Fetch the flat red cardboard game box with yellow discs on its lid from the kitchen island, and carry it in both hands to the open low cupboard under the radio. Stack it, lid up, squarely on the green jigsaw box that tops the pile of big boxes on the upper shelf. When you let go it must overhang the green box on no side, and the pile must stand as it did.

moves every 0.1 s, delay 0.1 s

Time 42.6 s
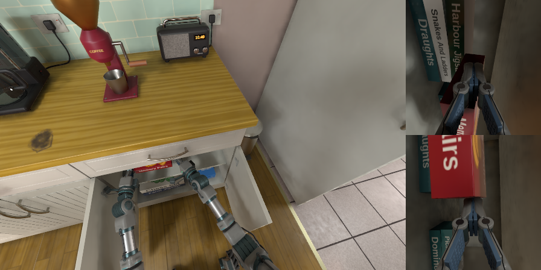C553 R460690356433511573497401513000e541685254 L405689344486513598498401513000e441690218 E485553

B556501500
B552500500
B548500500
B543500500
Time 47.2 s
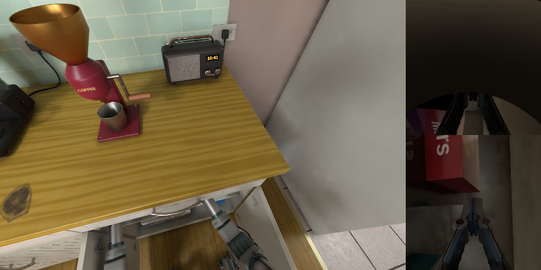C553 R455691359434515574498402518000e536683253 L393686352485506599498400505000e426684222 E485553

hold
hold
R502498499 L503497500
R502498500 L504496500
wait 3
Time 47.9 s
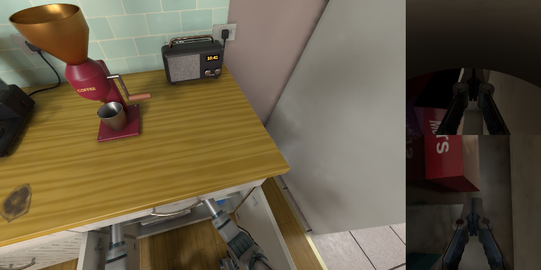C553 R455691359434515574498402518000e537683253 L394685352485506599498400506000e427684222 E485553

B499500500
B493500500
B483499500
B472498500
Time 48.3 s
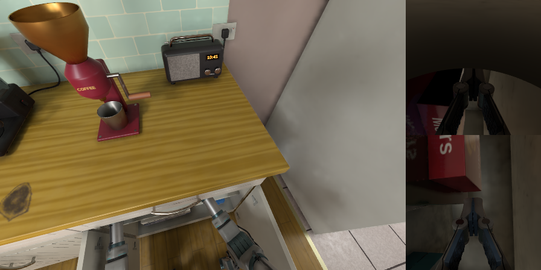C553 R456692359434515574498402518000e537682254 L394685352485506599498400506000e427684223 E485553

B461498500
B452498500
R501497498 B445497500
L501497499 B439497500
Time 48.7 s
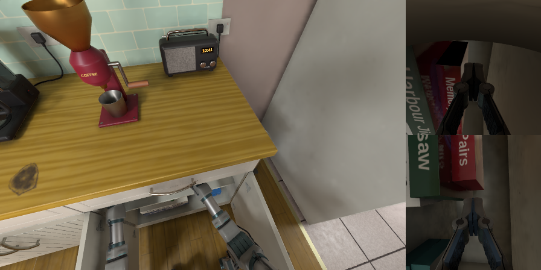C553 R456691359434515574498402518000e537683253 L394685352485506599498400506000e427684222 E485553

B436497500
B435496500
B436496500
B438497500
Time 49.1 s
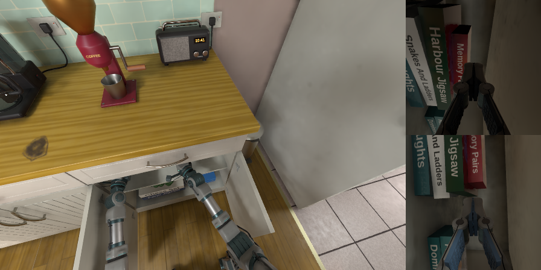C553 R455692359434515574498402518000e537683253 L394685353485506599498400506000e427684222 E485553

B443497500
B450497501
B459498501
B469499500
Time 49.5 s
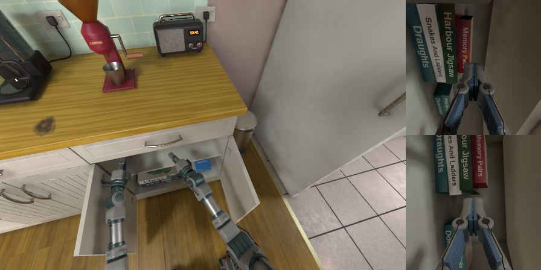C553 R455691360434515574498402518000e536683254 L394685353485506599498400505000e427685222 E485553

B480499500
B491499500
hold
hold
